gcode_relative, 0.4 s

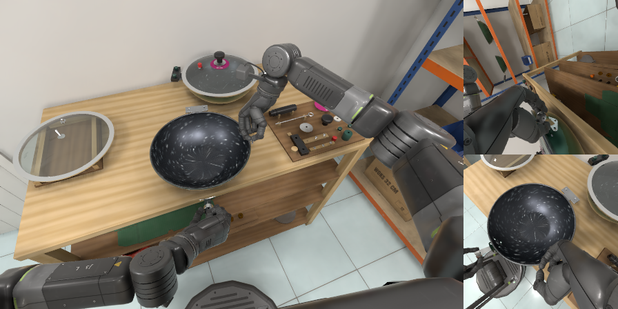R 465 -141 150, -66 4 -75, 68 45 -58, 0, tips 18 36 106, 19 54 107, 7 44 68, -10 41 61, -22 40 55. L 315 1 78, 89 -1 -46, 13 97 22, 18, tips 16 -28 124, 24 -59 125, 7 -63 125, -10 -43 56, -22 -42 51. Base. Head -10 52. Camera 66 -14 630, 60 -11 -79, -17 -98 0

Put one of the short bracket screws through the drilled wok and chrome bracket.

T1 G91 G1 X-22.0 Y58.2 Z-6.4 A-7.8 B8.0 C-1.1 S0.0
T2 G91 G1 X0.1 Y0.5 Z0.0 A0.0 B0.0 C0.0 S2.9
